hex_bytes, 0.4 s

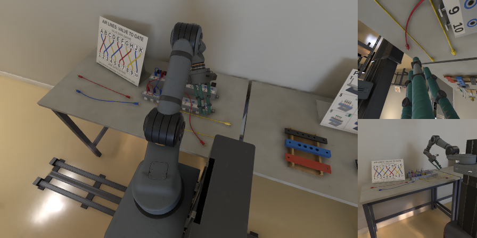R 126 672 517, 18 74 -65, 25 61 76, 30. Base. Camera 798, 0 82 57, 100 0 0

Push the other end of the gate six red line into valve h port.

95575C92291C632512C43800800800
